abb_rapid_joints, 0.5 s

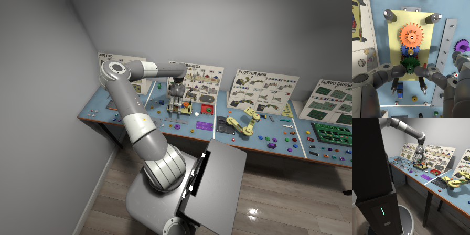R joints 25 69 -66 99 47 79 119, 255 -516 91, -1 5 -100, -25 97 5, 15, tips 0 -23 158, 30 95 176, 0 16 160, -30 96 176. Torso joints 867. Base. Head -64 56. Camera -29 93 874, 25 -50 -83, -90 -44 0
MoveAbsJ [24.7,69.4,-66.4,99.1,46.9,79.1,118.7], vmax, fine, tool0;
g_MoveTo 15.4;
Set_thumb [0.0,-22.7,158.0];
Set_index [30.3,94.7,176.3];
Set_middle [0.0,16.0,160.2];
Set_ring [-30.3,95.6,175.9];
Set_torso [866.6];
Set_base [0.0,0.0,0.0];
Set_head [-64.0,55.9];

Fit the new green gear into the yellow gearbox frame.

MoveAbsJ [25.6,69.2,-64.4,98.8,47.1,76.8,112.7], vmax, fine, tool0;
g_MoveTo 0.7;
Set_thumb [0.0,-19.2,155.7];
Set_index [30.3,94.8,176.2];
Set_middle [0.0,9.4,157.3];
Set_ring [-30.3,95.4,175.9];
Set_base [0.1,-0.1,0.0];
